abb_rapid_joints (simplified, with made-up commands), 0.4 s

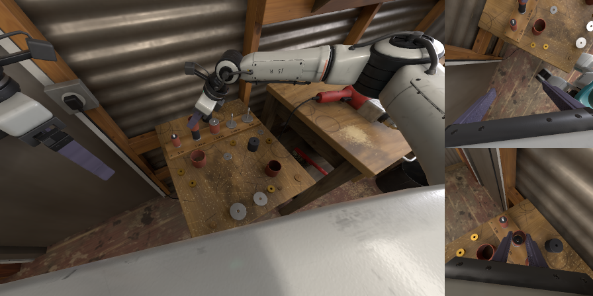R joints 91 26 -100 87 -88 48 -1, 563 9 873, 25 46 -85, 88 -48 0, 36. L joints 99 60 -80 121 -76 104 -157, 370 250 989, 0 0 -100, -64 -77 0, 128. Torso joints 317. Base. Head -12 55. Camera 141 -15 1275, 56 -12 -82, -21 -98 0
T_ROB_R: MoveAbsJ [91.0,25.9,-100.3,87.0,-88.1,48.5,-0.7], v10, fine, tool0;
T_ROB_R: g_MoveTo 35.6;
T_ROB_L: MoveAbsJ [99.4,59.8,-79.5,120.5,-76.2,103.6,-157.3], v10, fine, tool0;
T_ROB_L: g_MoveTo 128.0;
Set_torso [317.3];
Set_base [0.0,0.0,0.0];
Set_head [-12.0,54.9];

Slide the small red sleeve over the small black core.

T_ROB_R: MoveAbsJ [92.3,25.3,-103.8,91.3,-98.5,46.6,19.0], v50, fine, tool0;
T_ROB_R: g_MoveTo 32.9;
Set_head [-12.1,54.9];
